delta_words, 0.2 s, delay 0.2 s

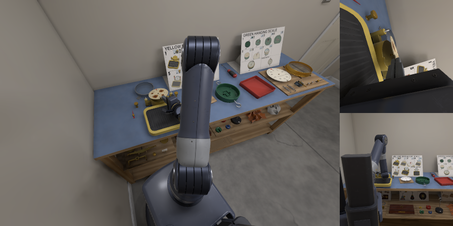R -37 577 564, -54 23 81, -13 -97 19, 1. Base. Camera 675, 0 79 61, 100 0 0

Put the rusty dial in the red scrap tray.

R up 9 tipaway 0 close 1 B500500500
